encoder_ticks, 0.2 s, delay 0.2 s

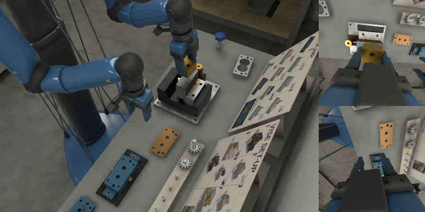R joints -29 6 108 0 -114 -70, 412 -33 171, 0 0 -100, 99 15 0, 52. L joints -4 0 123 0 -114 7, 437 191 215, 15 0 -99, 5 -100 1, 56. Torso joints 844. Base. Camera 838 -377 973, -40 41 -82, 77 63 -6
1722,2111,3278,2051,756,1255,52,1999,2048,3444,2042,751,2127,56,844,0,0,2048

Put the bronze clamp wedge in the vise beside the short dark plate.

1722,2112,3277,2051,757,1254,52,1992,1957,3471,2045,789,2192,46,844,0,0,2048
